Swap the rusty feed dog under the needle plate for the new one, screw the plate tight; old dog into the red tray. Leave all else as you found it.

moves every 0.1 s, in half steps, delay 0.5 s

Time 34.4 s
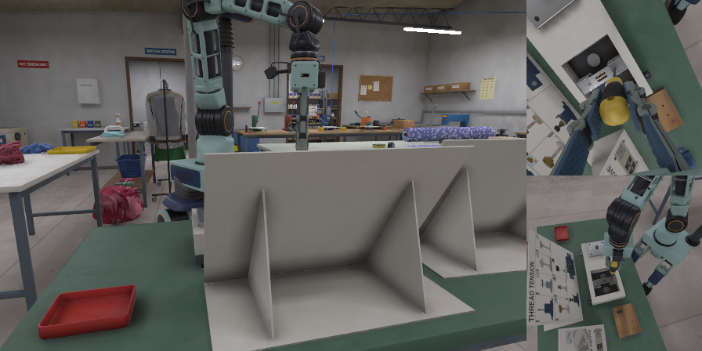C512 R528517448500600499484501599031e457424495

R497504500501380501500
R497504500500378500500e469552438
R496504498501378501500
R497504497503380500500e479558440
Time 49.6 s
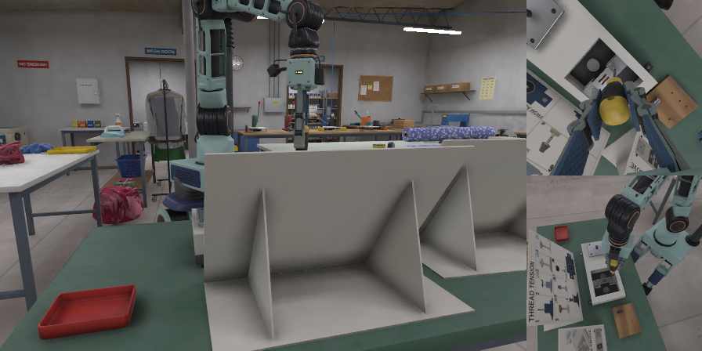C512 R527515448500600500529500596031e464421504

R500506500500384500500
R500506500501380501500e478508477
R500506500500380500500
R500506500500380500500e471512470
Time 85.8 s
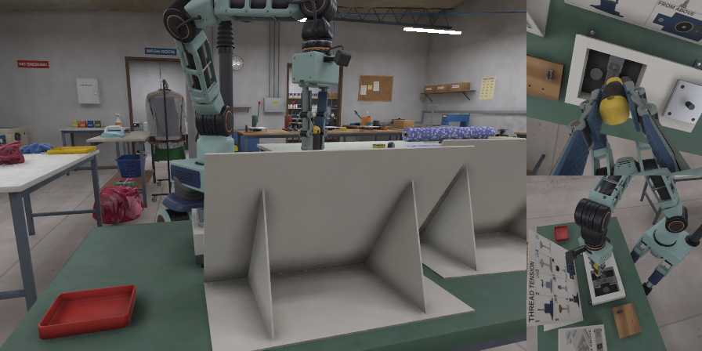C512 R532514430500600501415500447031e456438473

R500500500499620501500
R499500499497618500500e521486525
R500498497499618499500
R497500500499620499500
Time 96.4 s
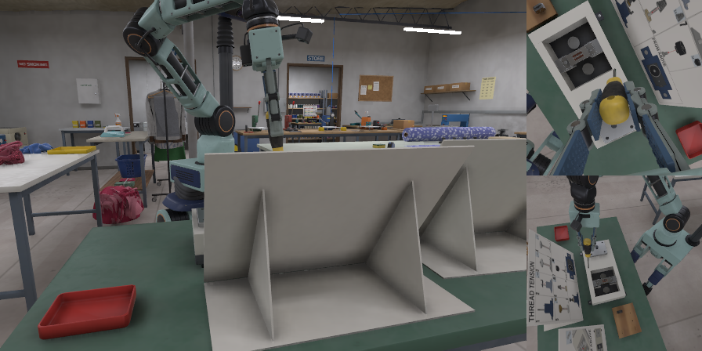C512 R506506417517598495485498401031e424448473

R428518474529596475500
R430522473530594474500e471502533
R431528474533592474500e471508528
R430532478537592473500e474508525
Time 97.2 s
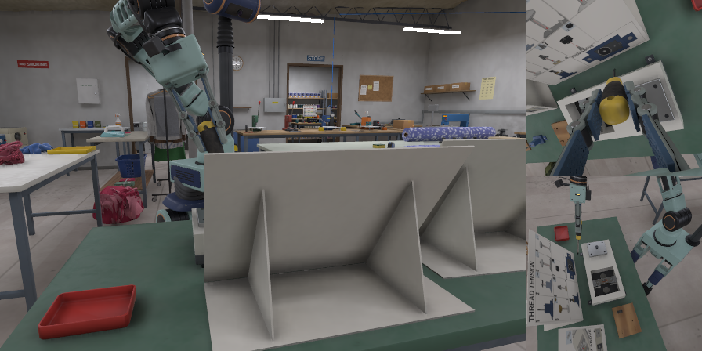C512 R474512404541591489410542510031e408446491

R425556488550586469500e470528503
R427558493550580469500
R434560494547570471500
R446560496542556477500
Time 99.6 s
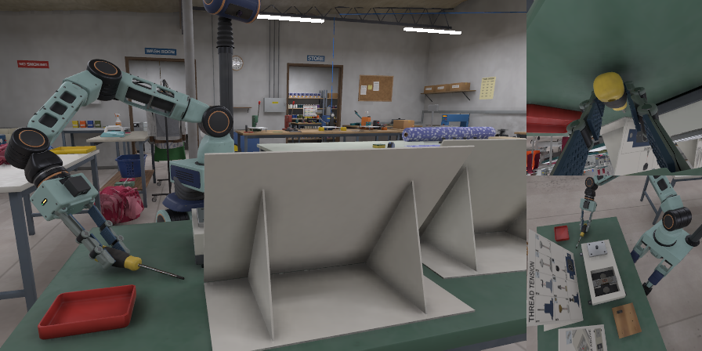C512 R426570401565574481528500596031e385477492

R500500500501500501521
hold
hold
hold
hold
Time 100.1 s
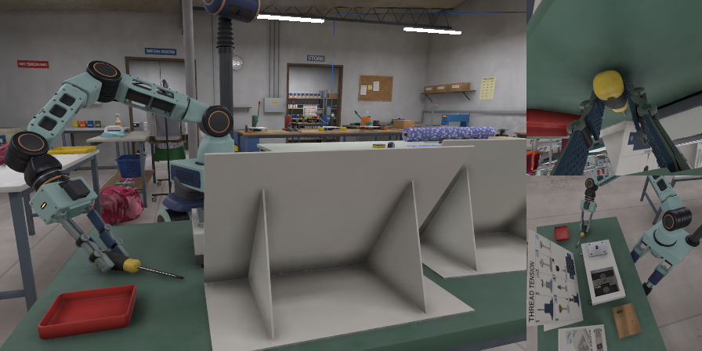C512 R426571401565574481528501596031e385478491

hold
hold
hold
R493492501
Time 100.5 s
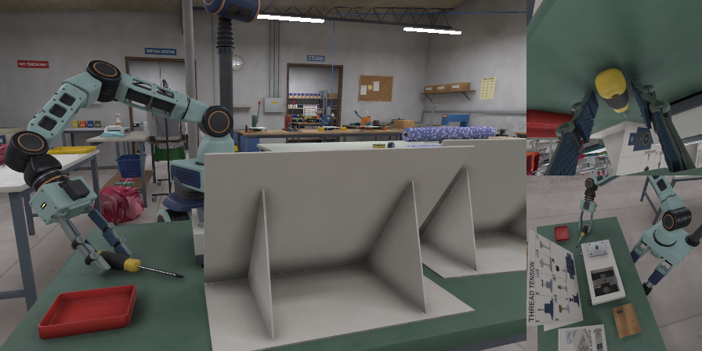C512 R426571401565574481528500596052e385478491

R486482505
R476466509
R476454512497496503491
R498440516491486508500
R531432521485476517500e518438527
R564428524480466522500
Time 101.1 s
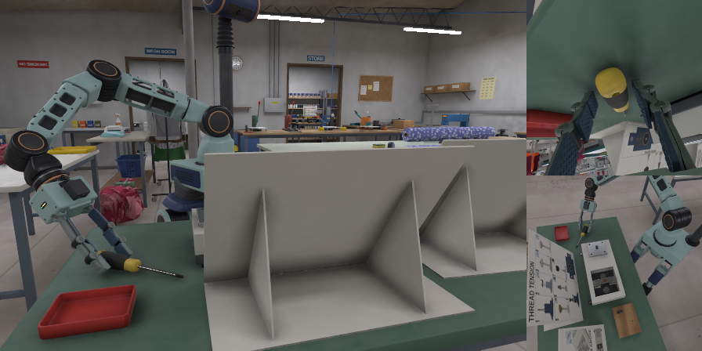C512 R425570401564574482528500596052e385477491

R590428528475458526500
R604438531475452526500
R609446534475450526500e552430514
R612458534478450526500e554440507
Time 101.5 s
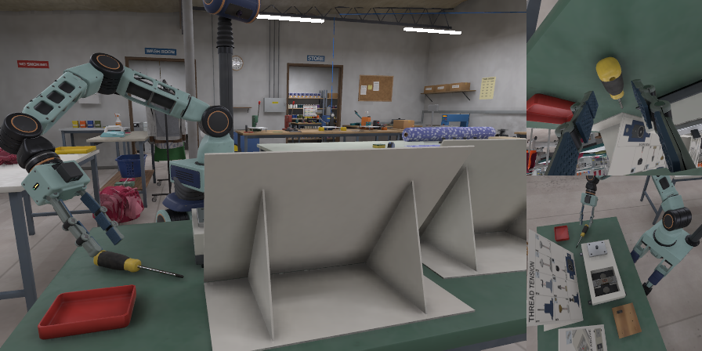C512 R422561404563575482523504597052e386470496

R615466537480450525500e559444501
R622474538482446525500e564450492
R619480538484446524500e565458485
R618488537487446524500e567464478
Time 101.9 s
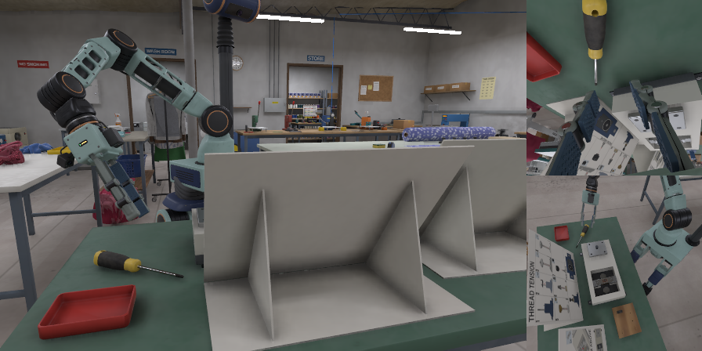C512 R443545411551585485486525596043e398449502

R621496540487444524500e570470469
R622502541488442525500e572478459
R619504541490440524500
R619508538494438522500
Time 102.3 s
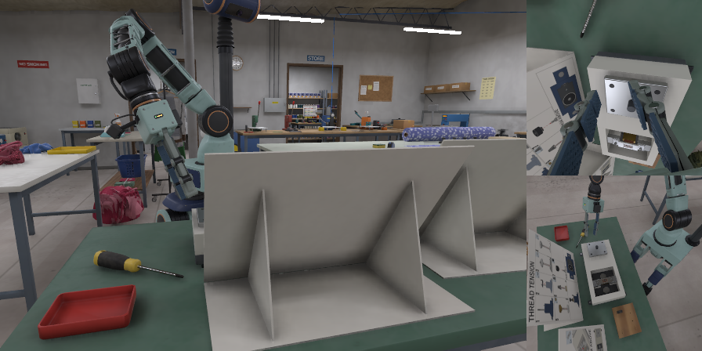C512 R468538419538592489446532578043e413437500

R619512538495436524500
R618516537498434524500e584526420
R608516535501436524500e581538420
R581514527502450517500
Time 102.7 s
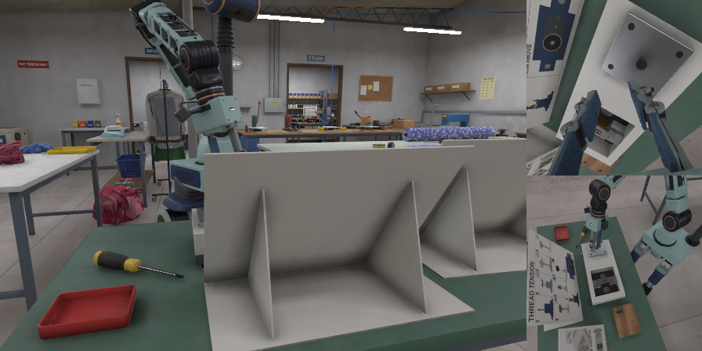C512 R491537426525597492417525549043e425432495

R552508517501466510500
R525502509501482504500
hold
R500500500
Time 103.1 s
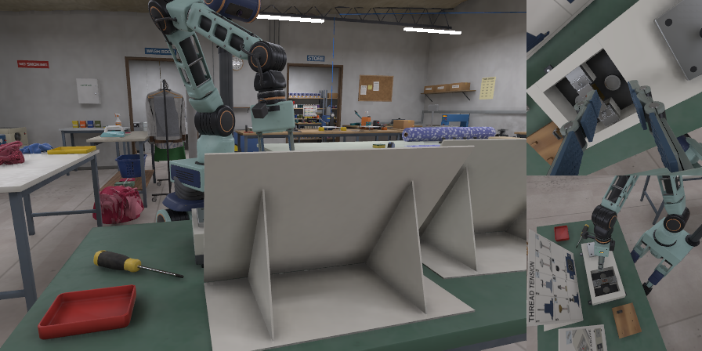C512 R517539435509600497400509504043e443434480

hold
R500502500
R500512500
R500524500
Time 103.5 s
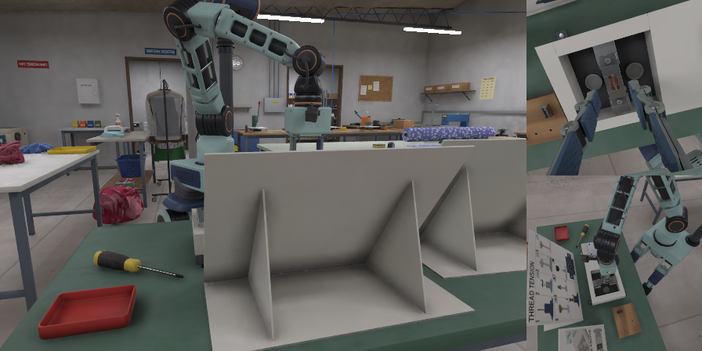C512 R530542439499600500403499476043e454440471

R500538500
R500548500
R500544500
R500534500e502514484
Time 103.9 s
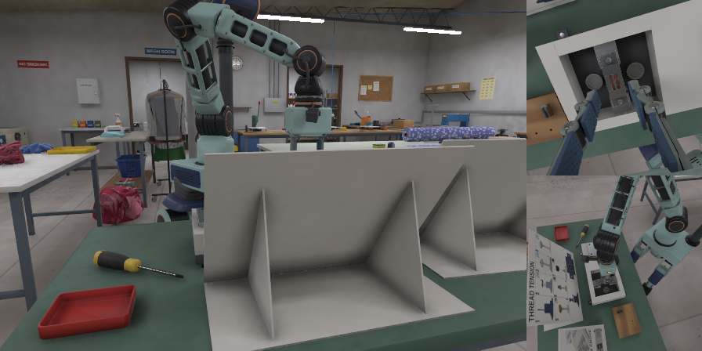C512 R529542439500600500403500476043e454440471

R500522500499500499500
R500514500
hold
hold
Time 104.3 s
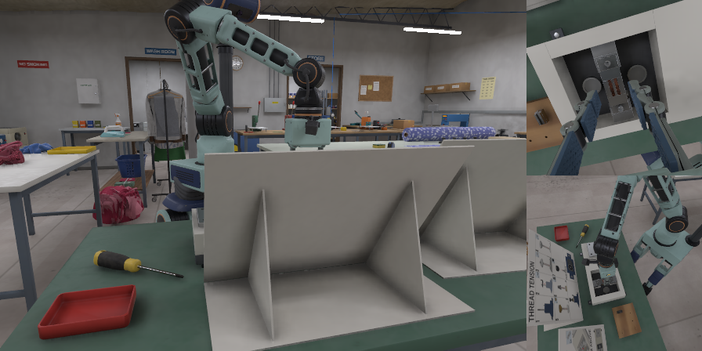C512 R529551439500600500403500476043e456443467

R499500499500500500460
R500500500500500500460
R500500500500500500460
R500500500500500500464
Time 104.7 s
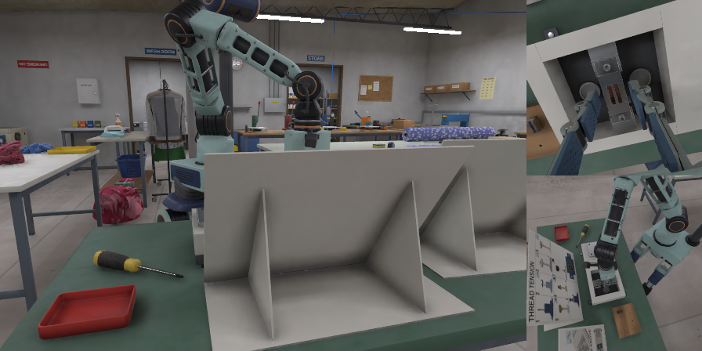C512 R529555439500600500403500476043e456444466

hold
hold
hold
hold
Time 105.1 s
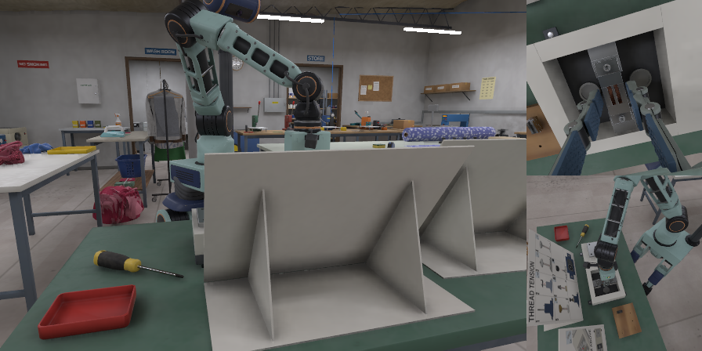C512 R529555439500600500403500476031e456444466

R500496500
R500494500
R500490500
R500488500
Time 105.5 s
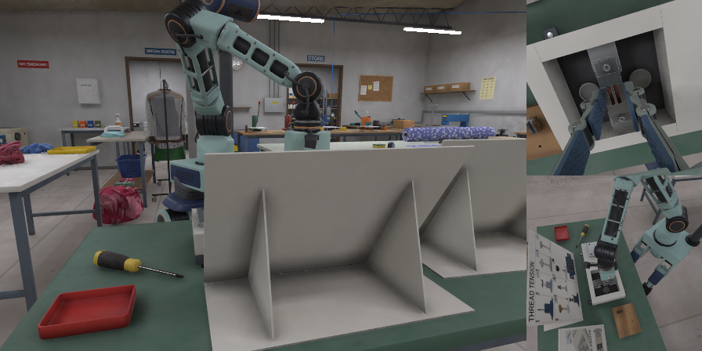C512 R529555439500600500403500476029e456444466

R500488500
R500492500
hold
hold
hold
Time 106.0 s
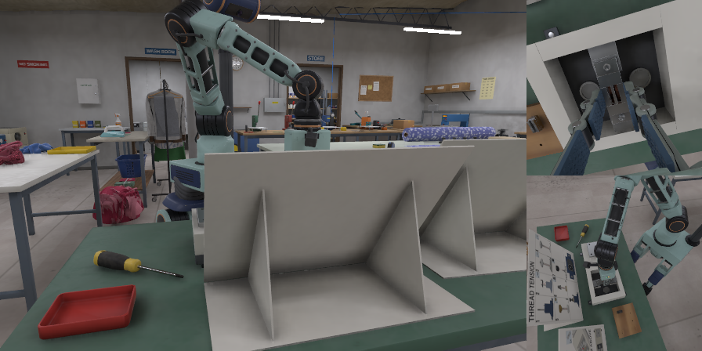C512 R529554439500600500403500476029e456443467

R500492500
R500484503500496500500
R498478513500478500500
R494478525500458500500e477498505
R489484541500432500500e467502501
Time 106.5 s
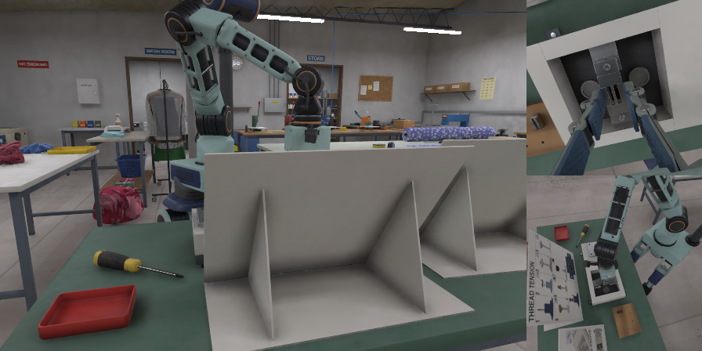C512 R529552439500600500403500476029e456443467

R485496553501414501500e465508498
R486500558501406501500e466512493
R487502556501408501500e468516489
R490510545501426501500e476518487
